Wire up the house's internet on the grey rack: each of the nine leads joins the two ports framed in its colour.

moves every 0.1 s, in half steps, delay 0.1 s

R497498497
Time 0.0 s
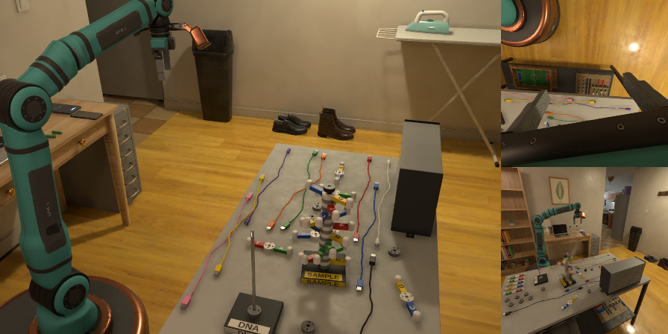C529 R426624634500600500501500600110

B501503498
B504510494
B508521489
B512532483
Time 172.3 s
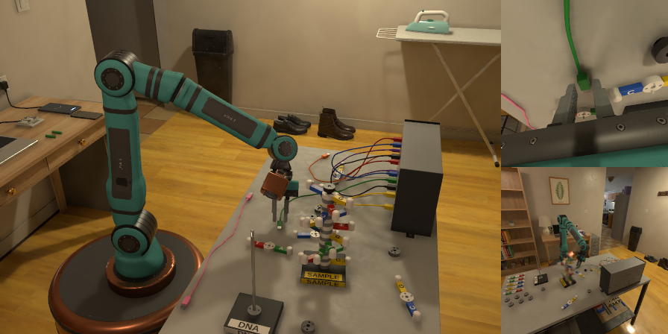C529 R521722553495590457599500489024

hold
hold
R497498500500500500476
hold
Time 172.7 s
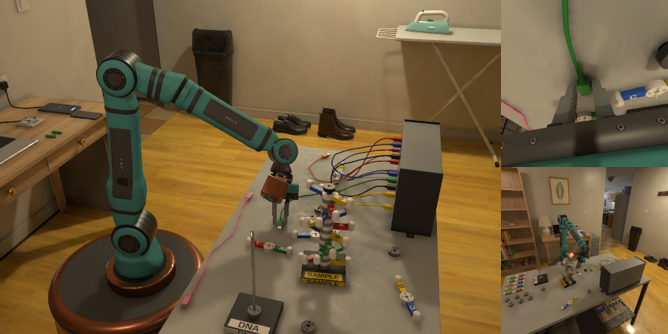C529 R521724552495590457599500489024

hold
hold
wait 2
R497470500501498499500
R496438501504492499500
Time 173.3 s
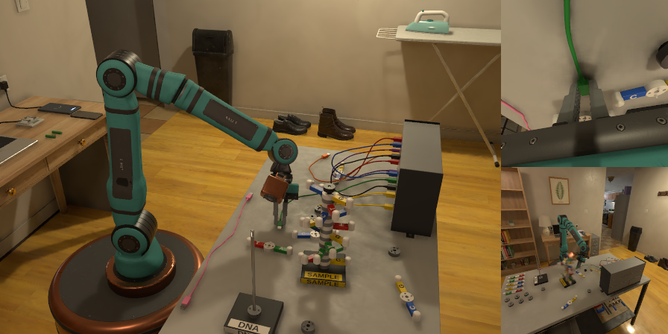C529 R521724552495590457599500489015

R494392503511478500500
R493362507517462500500
R500342511518450501500
R510338518516444501500
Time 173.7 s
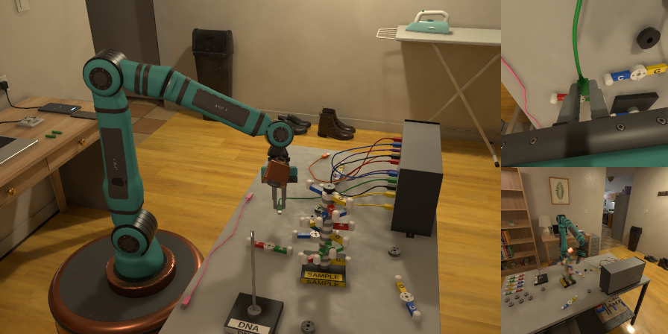C529 R520705553501593463600500504015

R534346528510440501500
R560360536506436500500
R591382544501434499500
R615406548497432497500
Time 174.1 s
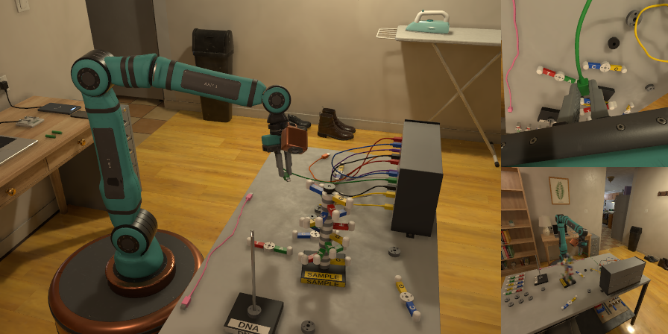C529 R527679558513595471591500541015

R638432547493432493500
R651452543491434492500
R659472537493442490500
R664488529496448490500
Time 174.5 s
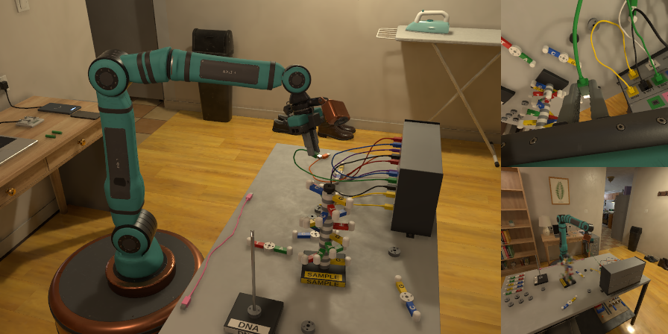C529 R551666566526593475568501574015

R667506517497456492500
R667520506497460492500
R661542495497464492500
R650558486497468492500
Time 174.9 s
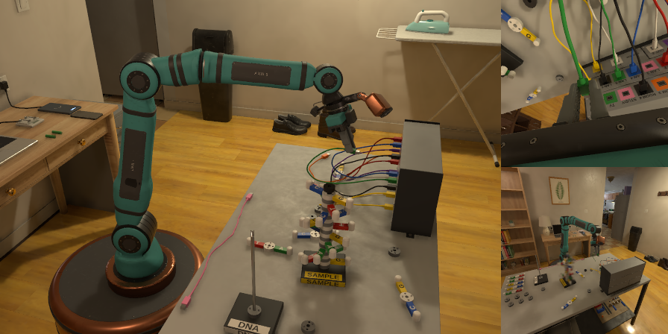C529 R580667569536592482545500589015

R621568481498476493500
R592566480500484494500
R559546482
R537524488
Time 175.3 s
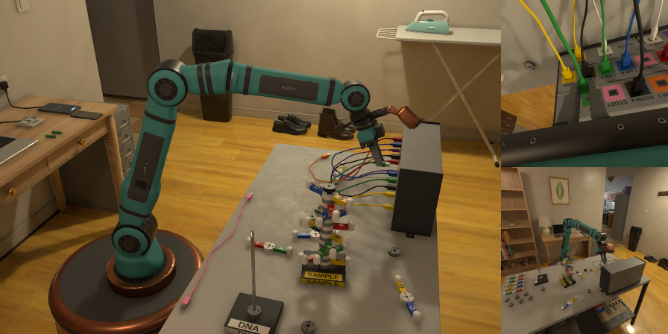C529 R601679566541590486532500595015

R518504493
R506500497
hold
hold
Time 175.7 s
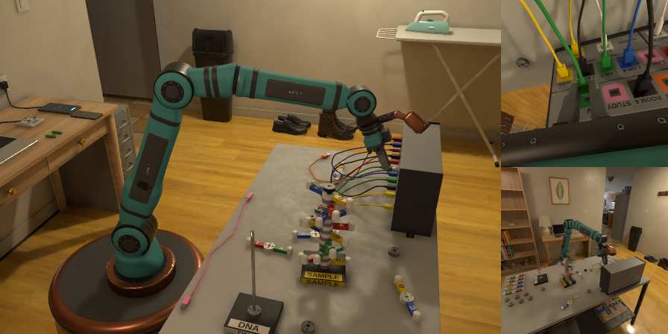C529 R605681565541590487531500595015

hold
hold
hold
hold
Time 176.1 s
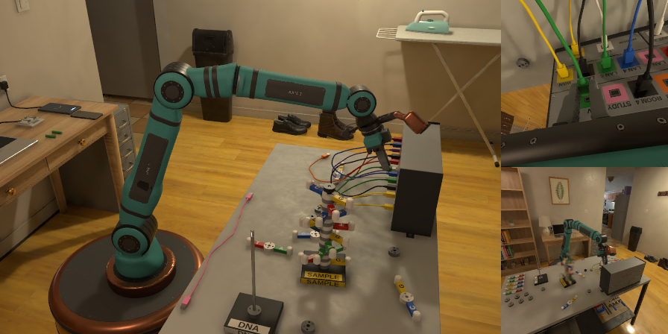C529 R605681565541590487531500595015

R504498499
R508498497
R513498496
R513498496
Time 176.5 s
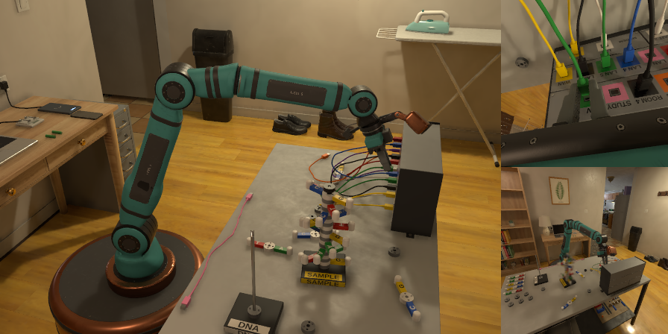C529 R606681565541590487531500595015

R513496496
R514496494
R515498493
R518498493
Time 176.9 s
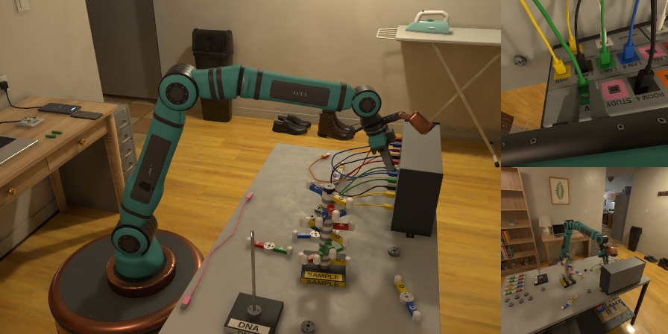C529 R608681564541590487531500595015

R520498491
R522498491
hold
hold
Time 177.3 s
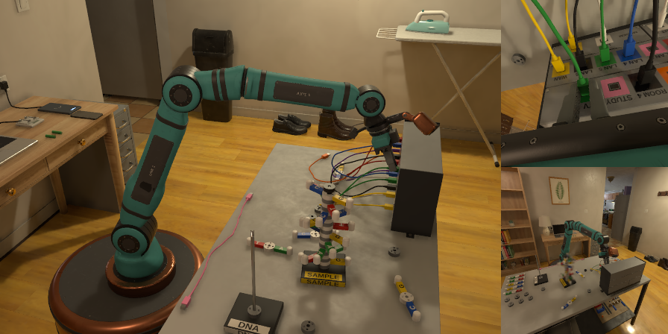C529 R610681564539591487531500595015

R506498497
R499498499
R496498499
R496498499
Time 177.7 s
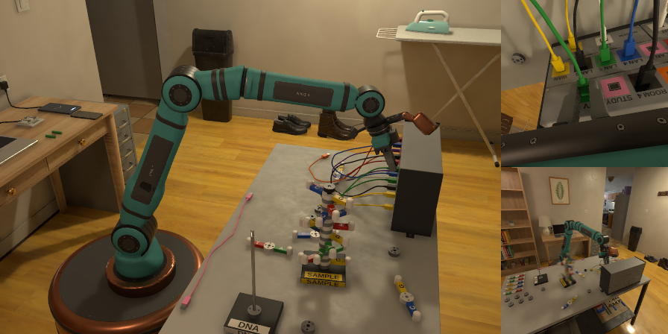C529 R610681564541590487531500595015

hold
hold
R496498499500500500510
R496498499500500500509
hold
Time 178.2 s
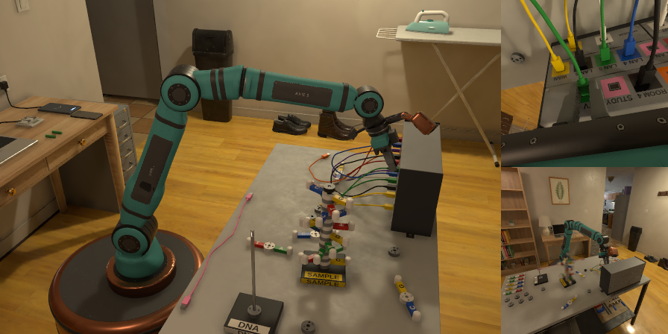C529 R610681564541590487531500595023

R499494499
R487488502
R465478508500498500500
R428474517499490499500
